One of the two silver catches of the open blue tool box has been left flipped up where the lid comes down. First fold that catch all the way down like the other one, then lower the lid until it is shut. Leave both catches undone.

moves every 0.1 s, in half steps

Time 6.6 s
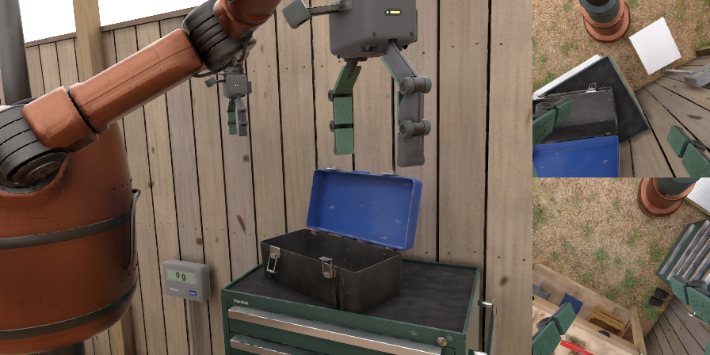C508 R527510377500600500474500597138e479460451 L475512596500600500474500596138e396463628

hold
R501500501500498500500
R513504510499492496500
R534512522496482490500
R561522543491470483500
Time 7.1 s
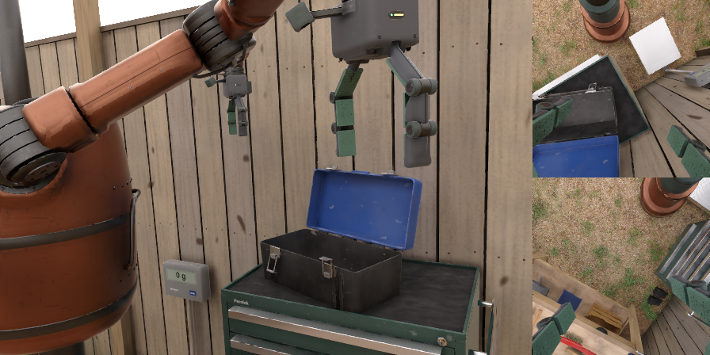C508 R529511378503600499469502595138e479460452 L475512596500600500474500596138e396463628

R588530567487456473500
R610538591481444468500e484524588
R626544612477436461500e474530606
R634550632470430456500e467538619
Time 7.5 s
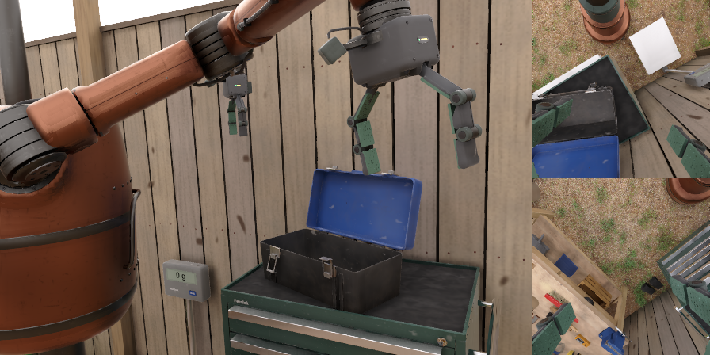C508 R546517391520598493445517582138e477464463 L475512596500600500474500596138e396463628

R632554646467428454500e457546629
R623556654461430454500e446552635
R603558655457434455500e436560636
R579560648452442458500e428566634
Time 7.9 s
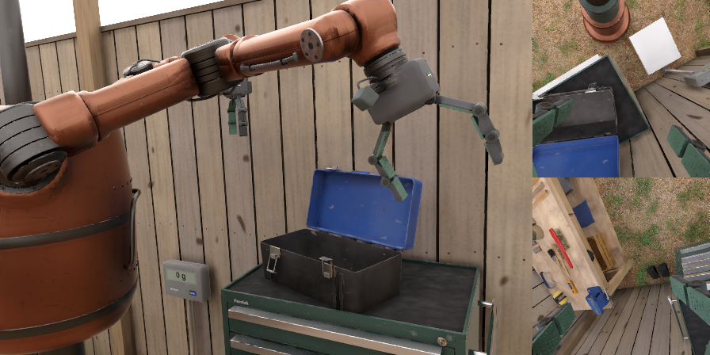C508 R565526414545588486427546551138e471471482 L475512596500600500474500596138e396463628

R552560632450450462500e421568627
R527560613449458467500e415564615
R505558592450468474500e419566600
R489554568453476479500e422562586
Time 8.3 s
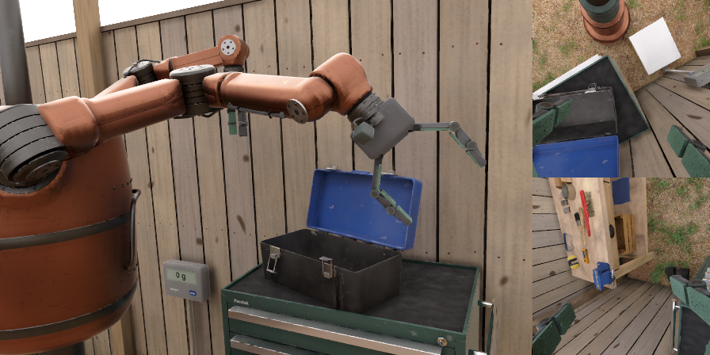C508 R570535431563574477429567519138e459481500 L475513596500600500474500596138e396463628

R478548548456484485500e427554571
R475540531463488489500e443548553
R475528520473492493500e454534539
R482518510482496496500e472526523
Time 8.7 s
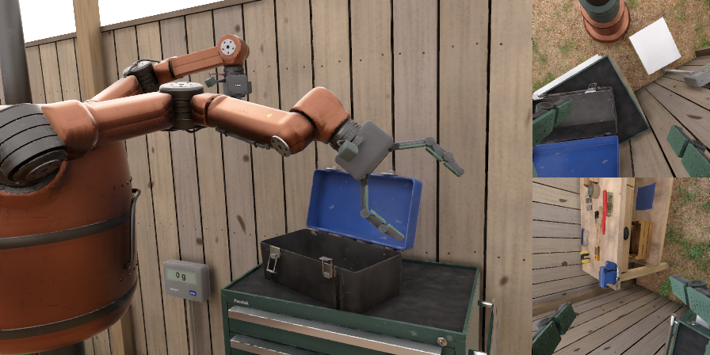C508 R566541437569565468432573501138e449489510 L475512596500600500474500596138e396463628

Re482510513
hold
hold
L499498499
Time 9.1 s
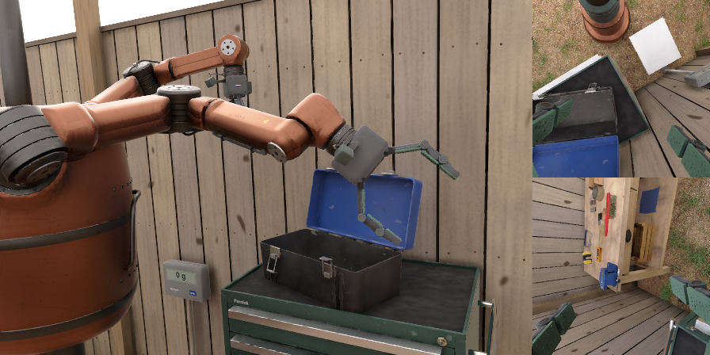C508 R565542437570563466433574499138e447490512 L475512596500600500474500596138e396463628

hold
hold
R507500504503496506500
R518500510504490510500
R534500517506484517500
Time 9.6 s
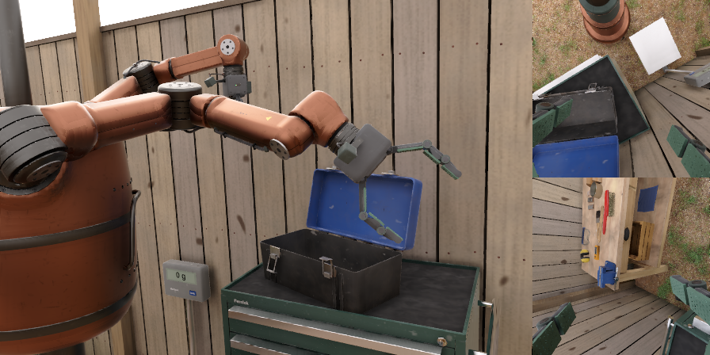C508 R566542438569565468431573498138e448489511 L475512596500600500474500596138e396463628

R545500519509478523500
R551500522512476525500
R551500522512476525500
R543500519510480521500
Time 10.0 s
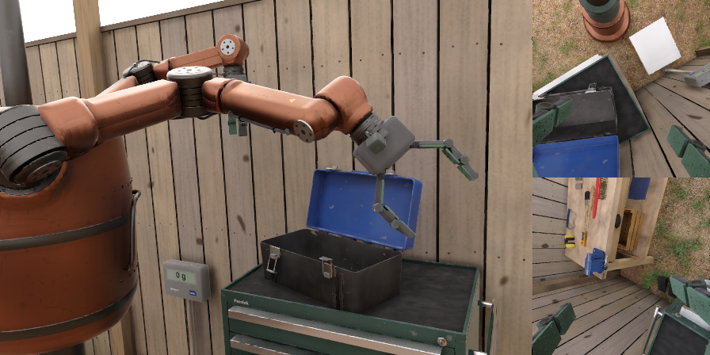C508 R574542442563575480422563493138e456482503 L475512596500600500474500596138e396463628

R531500514507484515500
R518500507504490510500
R510498504503494506500
hold
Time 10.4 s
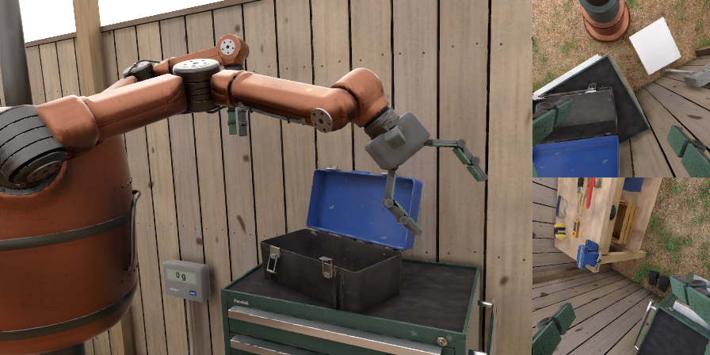C508 R578542443559579485419558490138e461479497 L475512596500600500474500596138e396463628

R500498500
hold
hold
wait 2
Re502528510
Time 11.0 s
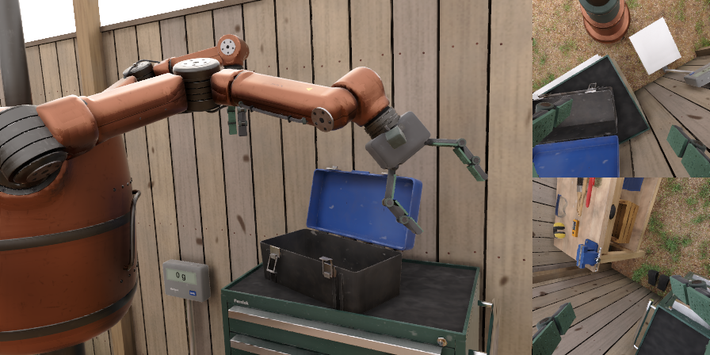C508 R578542443559579486419558490138e461478497 L475512596500600500474500596138e396463628

Re506566517
Re507596521
Re507612518
Re510616510
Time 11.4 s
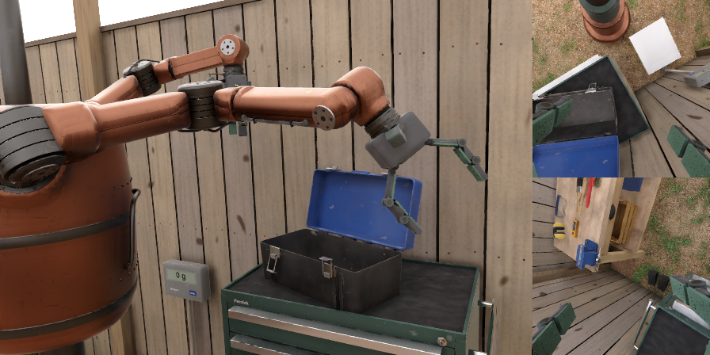C508 R578542442559580486419558490138e462489499 L475512596500600500474500596138e396463628

Re511618500
Re514616491
Re511614486
Re515610476
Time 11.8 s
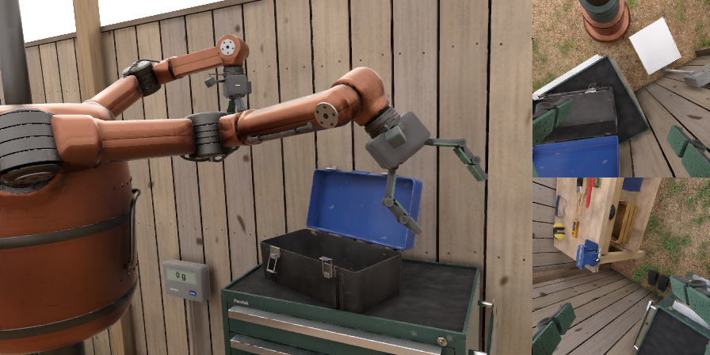C508 R578542443559579485419558490138e464507499 L475512596500600500474500596138e396463628

Re518606467
Re517606460
Re519602452
Re519602443
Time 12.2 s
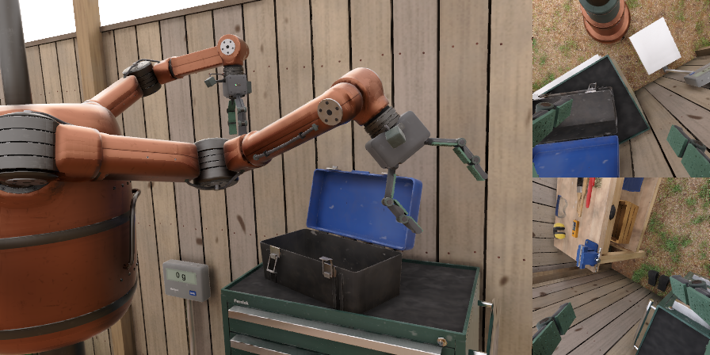C508 R578542443559579485419558490138e467523494 L475512596500600500474500596138e396463628

Re521596436
Re522590429
Re523584422
Re523580414
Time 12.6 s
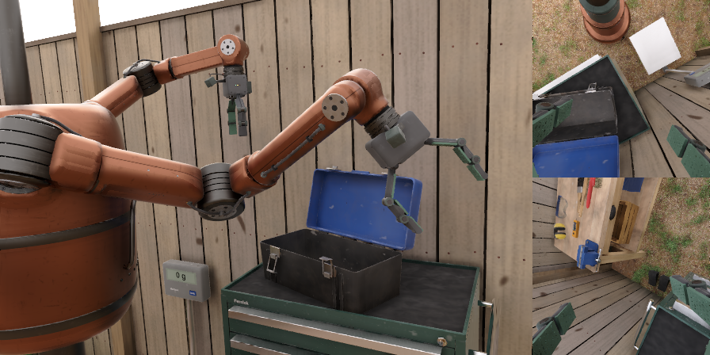C508 R578541443559579485419558490138e470537484 L475512596500600500474500596138e396463628

Re525574406
Re523566399
Re524556395
Re524548389
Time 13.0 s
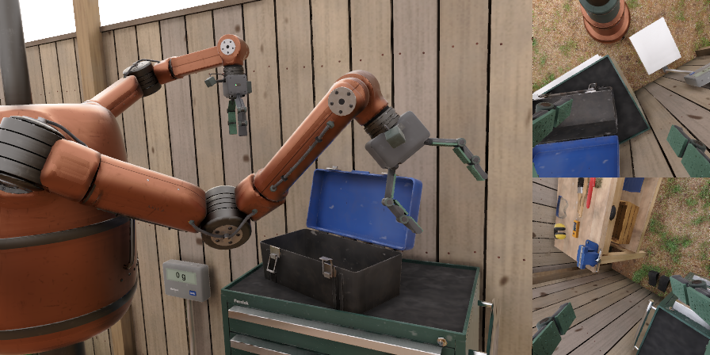C508 R578542443559579485419558490138e473547469 L475512596500600500474500596138e396463628

Re520536402
hold
hold
hold
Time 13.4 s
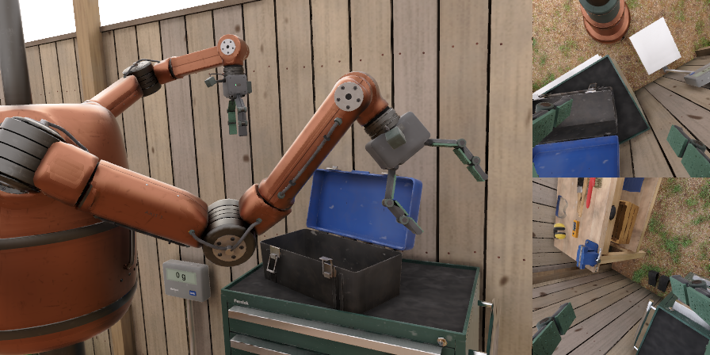C508 R578542443559579485419558490138e475552457 L475512596500600500474500596138e396463628

hold
hold
hold
R482490519497490500460e490502527 L520502497501496496460
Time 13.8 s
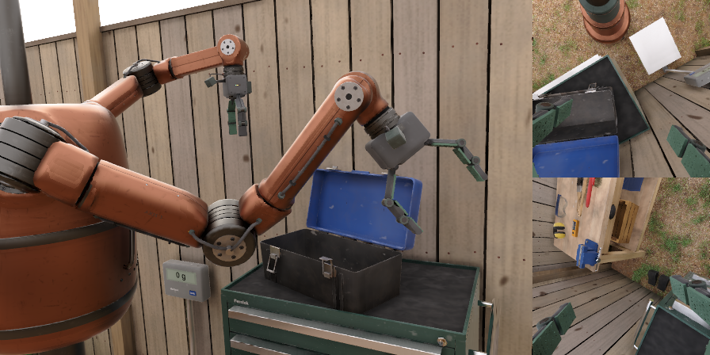C508 R578542443559579486419558490138e476552457 L475512596500600500474500596138e396463628

R462482541494480500460e478500557 L544504495504492490460
R437474573489468500460e460500595 L572508495507488484460
R422472591486462500460e443498618 L592510495508484480460
R410476603482458499460e433502619 L603512492510484479462
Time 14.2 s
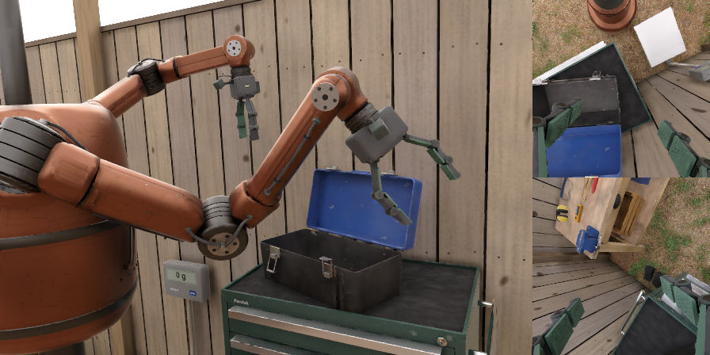C508 R569538453561579491422558474113e471552468 L485514595507600503468499595111e400462626

R406482610479456499460 L609514489510482476500
R405492611475458497460 L610514488511484474500
R408498614470460496460e428542553 L610514488512484473500
R411508617469464495460e428554533 L610512488514486474500
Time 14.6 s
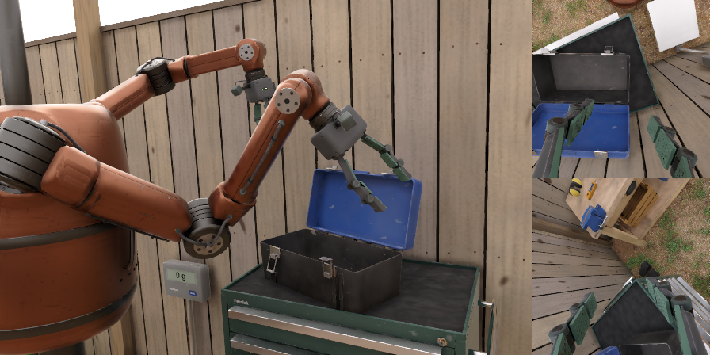C508 R555537470564576495432554451077e460556482 L502516594518598510459499591086e409462622

R413516620465466493460e427556526 L610512488514488474500
R416526620462468493460e431562508 L612514486514488474500
R421536621460470495460e441564492 L610514485515488473500
R423546618460472495460e459564468 L610516485517490472500
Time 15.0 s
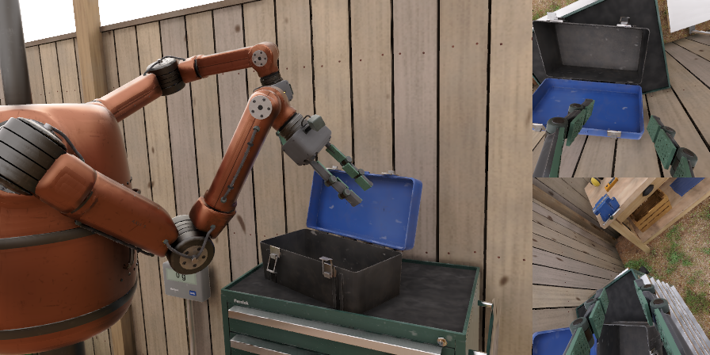C508 R543540488568572491444544430041e450565484 L519518592529594518453498588086e419463615

R428556620459472496460e467558465 L610516485517490472500
R433564617460472498464e473550465 L610516485517490472500
R437572615460472500500e478540471 L610518485515490470500
R443580612462472502500e477532478 L609520486517490469500
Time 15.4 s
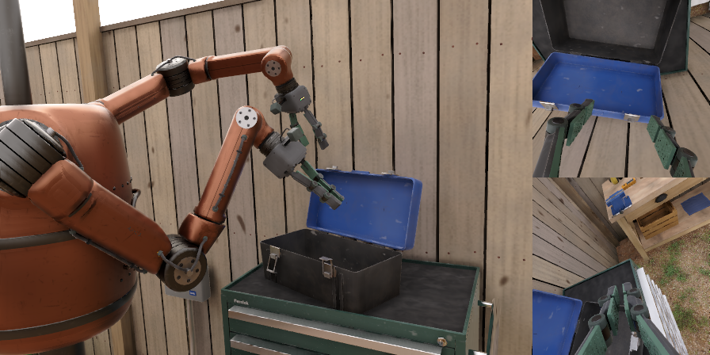C508 R533550506571569485455529415005e445573479 L535521589541587527448497586086e428464608

R449588609465470505500e484526479 L607524488517492469500
R456594605469468506500e483522483 L607526488518490470500
R463602601472466509500e480520489 L607530490518490470500
R475610596476464510500e489518486 L605538493518488470500
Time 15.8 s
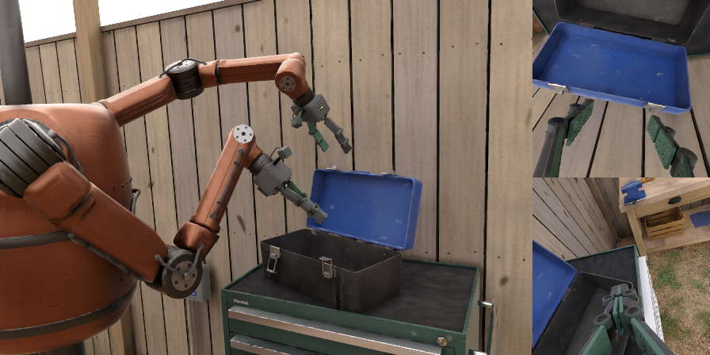C508 R527564522572568485469512406000e442577476 L551525588551577537443498582086e437467599

R487614588479464510500e491516486 L598544498518490470500
R502606569483466509500e498514482 L579546505517490472500
R513588547489472509500e501510482 L561542509514492477500
R516558524493480507500e501508484 L537530508510494484500
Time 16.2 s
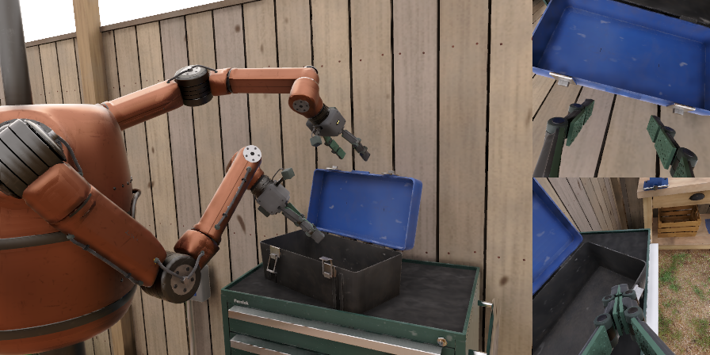C508 R527579533571570490485501401000e441579474 L564532588559567546439499579086e444473590

hold
hold
hold
hold
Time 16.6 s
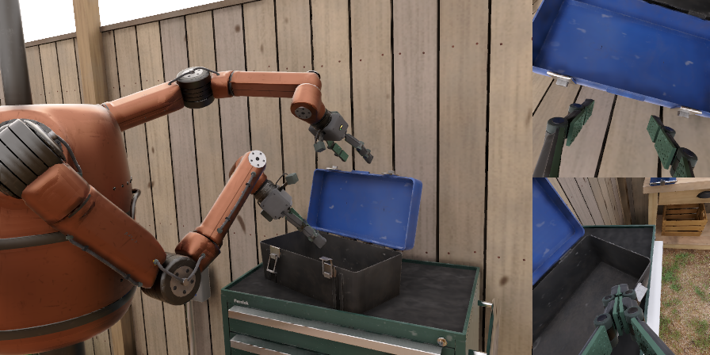C508 R528582534570571492488500401000e441579473 L565534588560564548438500578086e446474588

R500500500
L500502500
L507512507
L514522514
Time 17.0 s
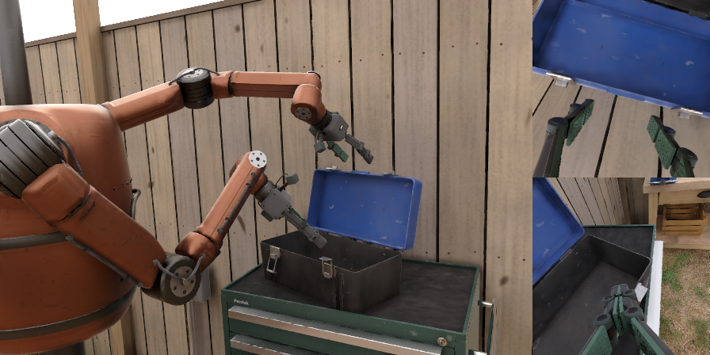C508 R528582534570571492488500401000e441579473 L565534589560564548438500579086e446475588

L519532515
L517538514499500499500
L511538508
L504530504
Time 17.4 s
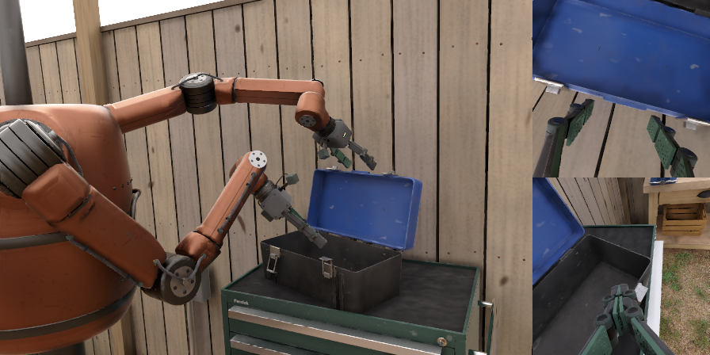C508 R528582534570571492488500401000e441579473 L568540591560564547438500578086e448479587

L500520500
hold
hold
hold
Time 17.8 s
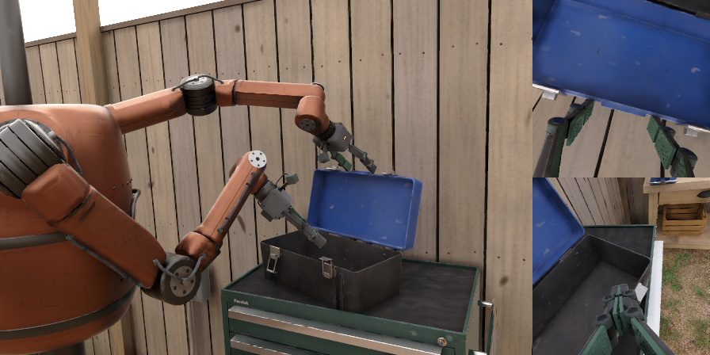C508 R528582534570571492488500401000e441579473 L568542591560564547438501578086e448480587

hold
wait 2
R511512500 L500500500500500500460
R525524500500500497500 L500500500500500500460
R538536498 L500500500500500500460
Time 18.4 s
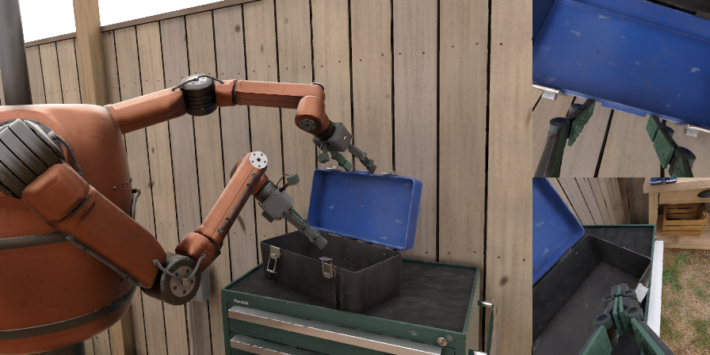C508 R529583534570571492488500401000e441579473 L568542591560564547438500579080e448480587

R541540498 L500500500500500500460
R530536493 L499500499500500500460
R515526487 L500500497500502500490
R496514482 L500500497500502500490
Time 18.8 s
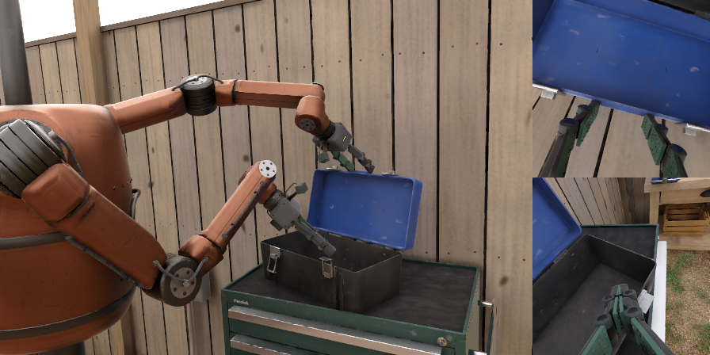C508 R534589533570570492488500401000e442580472 L568542591560564547438500578069e448480587

R484504479e493516479 L500500497500502500490
R477500478
R473500476
R466508469
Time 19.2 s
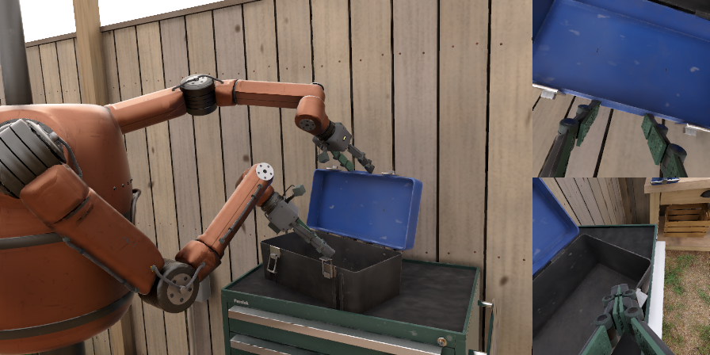C508 R532589531571570493489501401000e440582469 L568542591560564547438500578069e448480587

R460514466
R464524468 L500500497
R464534471
R463544469
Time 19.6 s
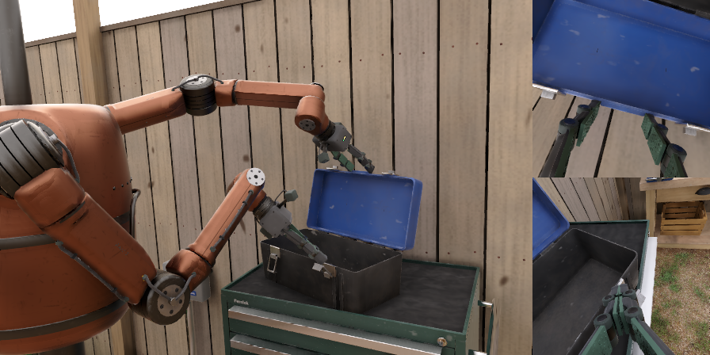C508 R526592526571570492489500401000e436587465 L568542591560564547438500579069e448480587

R463550469e464532462
R470556473
R477562480
R490566490
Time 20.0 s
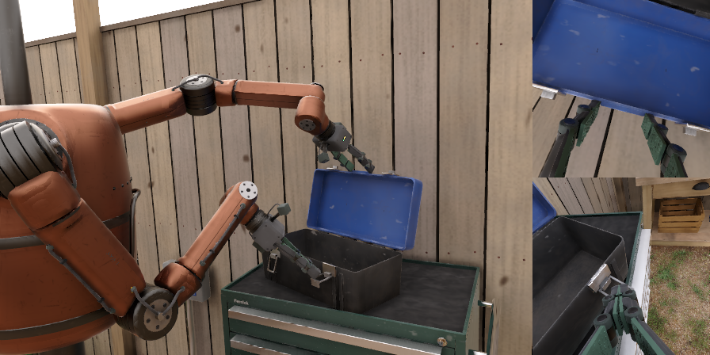C508 R522600522571570492489500401000e430591460 L568542591561564547438500579069e448480588

R499568499
R509562506e493506493
R513552510e500502497
R514536511
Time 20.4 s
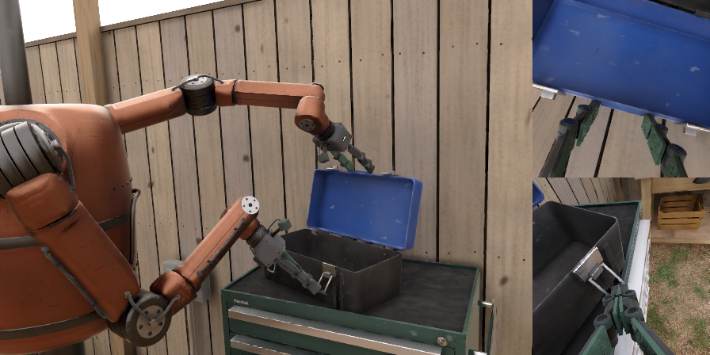C508 R522610522571570491488500401000e428593459 L568542591561564547438500579069e448480587

R514522511
hold
hold
hold
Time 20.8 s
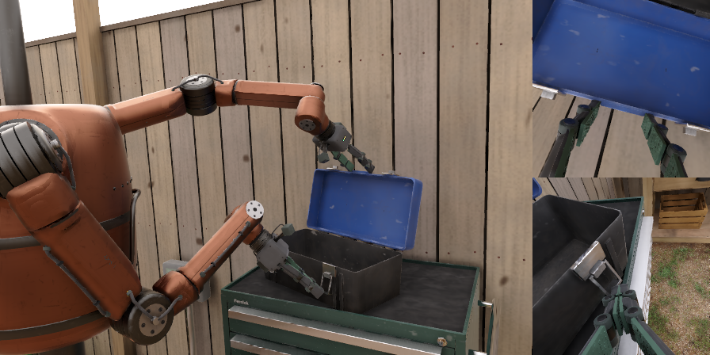C508 R524613524571570492488500401000e428592459 L568542591561564547438500579069e448480587

R500500500
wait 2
R497494477 L481496485503500497500
R497488452 L461492468506500491500
R513480415501504501500 L433488446510500487500
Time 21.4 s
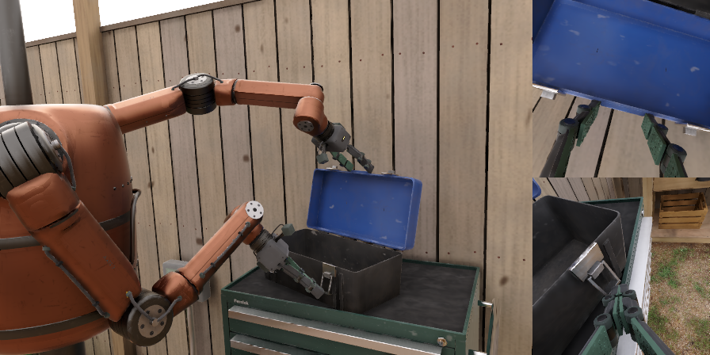C508 R524613523571570492488500401000e428593458 L568542591561563548438500579069e447478588

R534472391501508501500e493514465 L410490426513500484500
R561468378500512503500e507504473 L393500412514500483500
R578466375500516503500e510498490 L387512409515500481500
R591466376500518503500e523490500 L387526409515500481500
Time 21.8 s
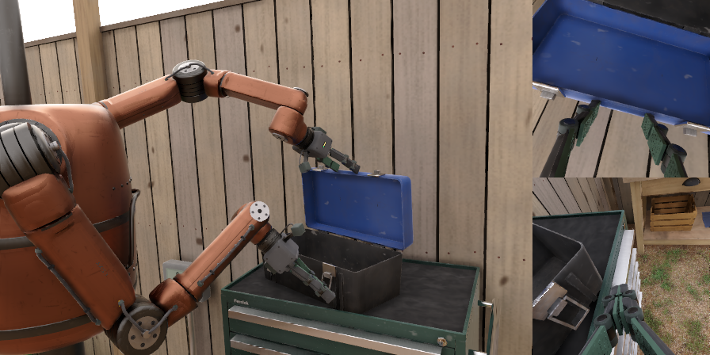C508 R530608505569571489484500401000e428595453 L553540579568551553438500579069e443469589

R596466379500518503500 L389540411515500481500
R599466382500518503500e544480504 L393556412515500481500
R601468383500518503500e550476507 L397568416517500480500
R602468387501518501500e555472507 L404582423517500480500
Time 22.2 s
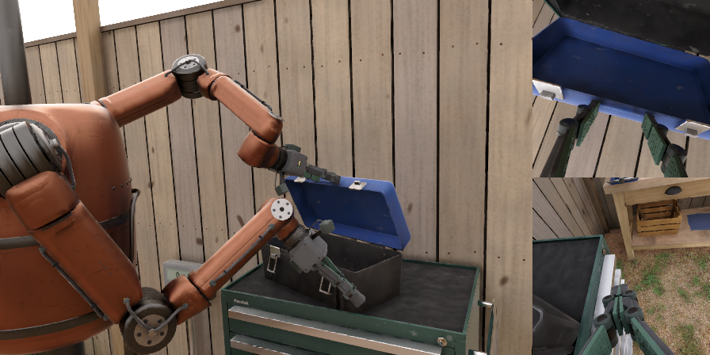C508 R545603487566573483475500403000e434592453 L536547566573538557438501579069e446467582

R597470393501516501500e551470516 L412592427517500480500
R583476410501514501500e547470512 L419604434517500480500e556584406
R564480431500510500500 L429614441517500480500e555594381
R541488459 L436622448518500479500e550600361
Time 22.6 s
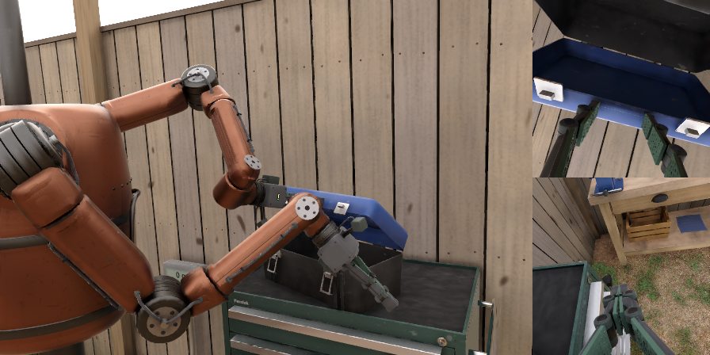C508 R558599472564574479467501406000e441587455 L523561555576524560438501579069e454478568

R521492479499504499500 L444626457518500479500e540614360
L456620468517500480500e527618372
R501498499 L466610475514500483500e514614385
L476592485511500486500e505598412
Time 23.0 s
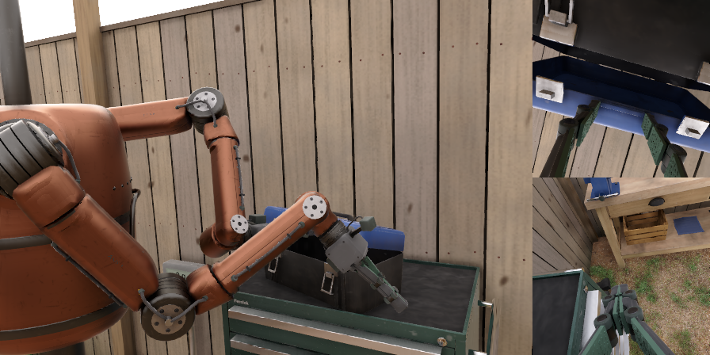C508 R561598469564574477466501406000e443586454 L515580549578509562438501579069e459495547

R499500501500500500500 L484574490510500490500e499586438
L490556493507500493500e498568467
L493544496506500494500
R499500501 L494536497504500496500
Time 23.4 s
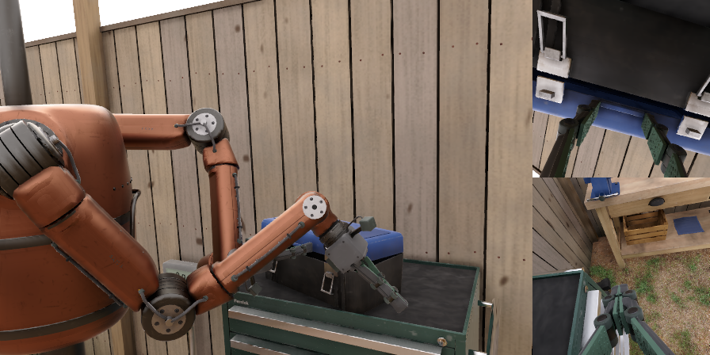C508 R561598469564574477466501406000e443587454 L514590548579502562438500579069e459508539

L496530499
L496520499501500499500
hold
hold
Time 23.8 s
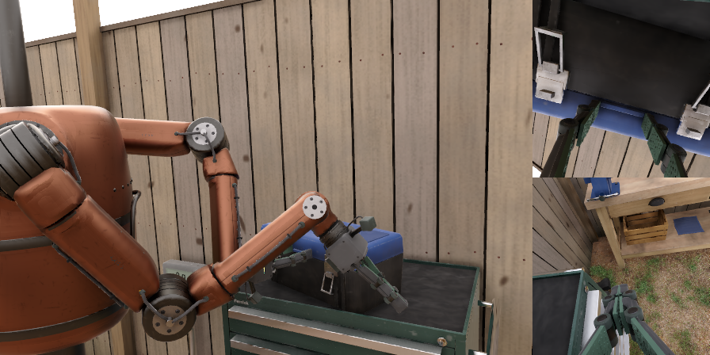C508 R561598469564574477466501406000e444587454 L513594548579500562438500579069e459513538

hold
hold
hold
R499498499500500500540 L497500500500500500525
hold
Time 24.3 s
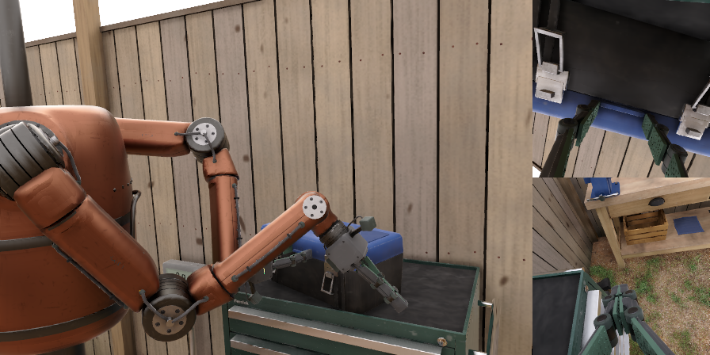C508 R561598469564574477466501406000e444587454 L513594548579500562438500579074e459513538

hold
R500500500
hold
hold
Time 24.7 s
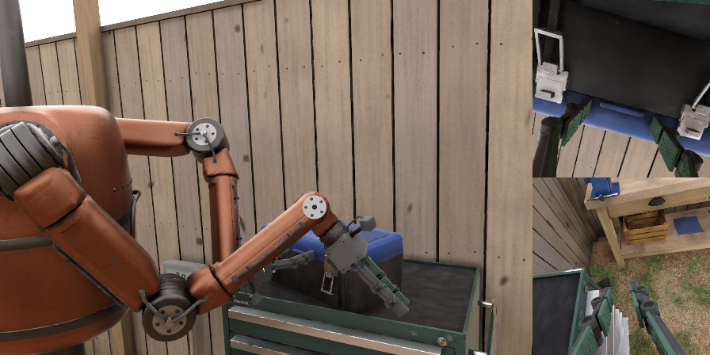C508 R561598469564574477465501406032e444587454 L513594548579500562438500579094e458513538

hold
hold
L497498497
L486492489
L473482479e497482472
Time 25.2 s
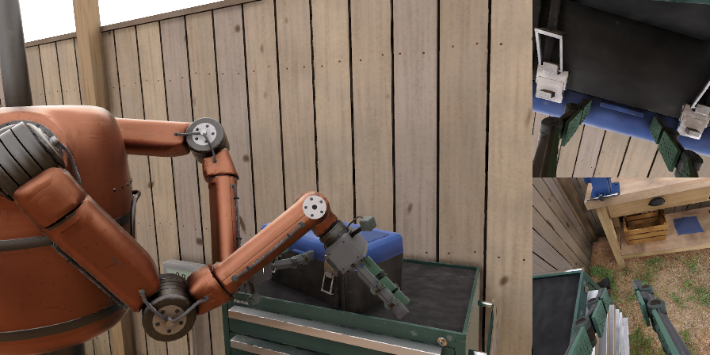C508 R561598469564574477465501406040e444587454 L513594547579500562438500579094e458513538

L460456469e497454460
L457430466e495430456
L463408469e491406449
L470400476e488396455
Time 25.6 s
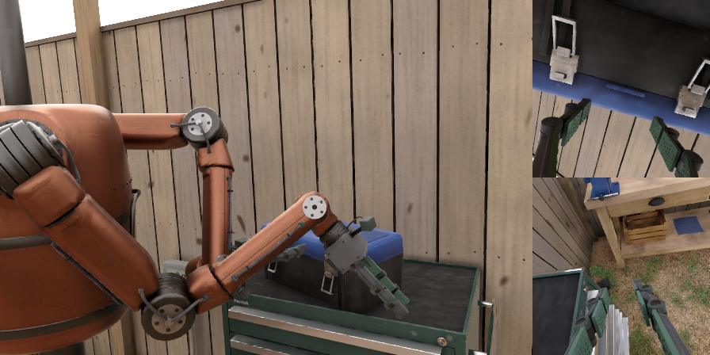C508 R561598469564574477465501406040e443586454 L507588543579500561439500579094e458504532

L480412486
L487430493
L494456497
hold
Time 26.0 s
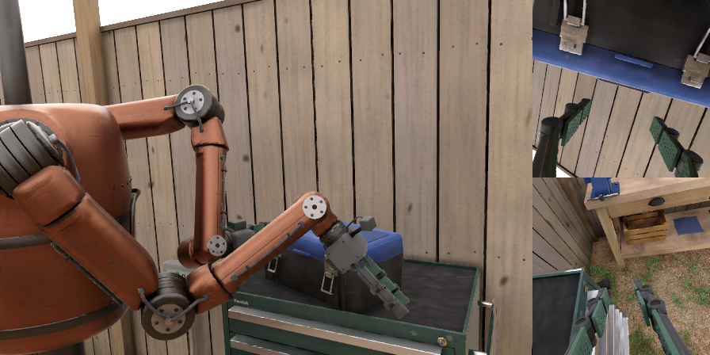C508 R561598469564574477465501406040e443586454 L504575541579500561439500579094e456492528

L499490499
hold
hold
hold
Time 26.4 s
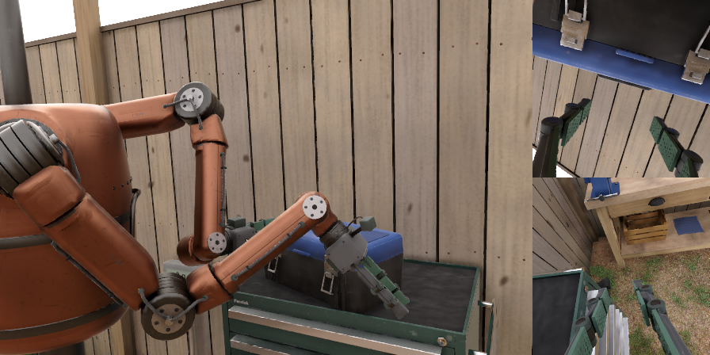C508 R561598469564574477466501406040e443586454 L504573540579500562438500579094e456491528

hold
hold
hold
hold
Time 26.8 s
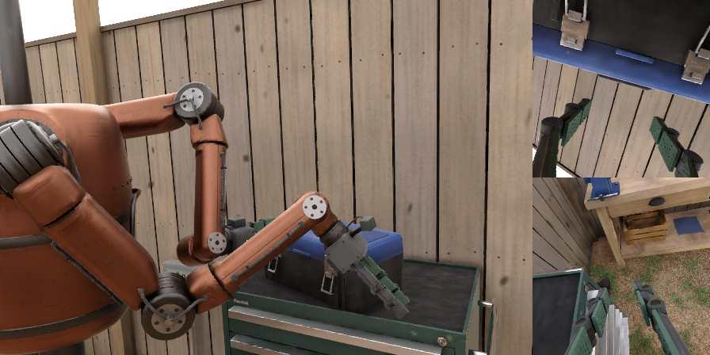C508 R561598469564574477466501406040e443586454 L504573540579500562438500579094e456491528

hold
hold
hold
hold
